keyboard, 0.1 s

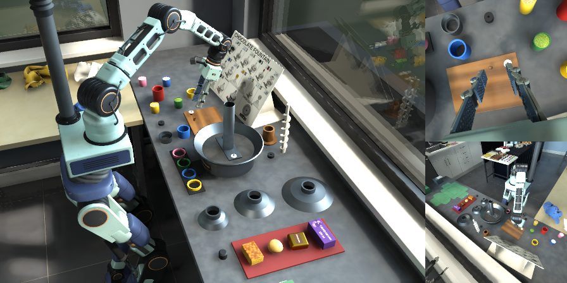R -66 1109 1710, -36 92 -13, -34 1 94, 44. Base. Camera 1971, 0 62 79, 100 0 0

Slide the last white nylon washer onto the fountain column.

> a6 f8 w7 q3
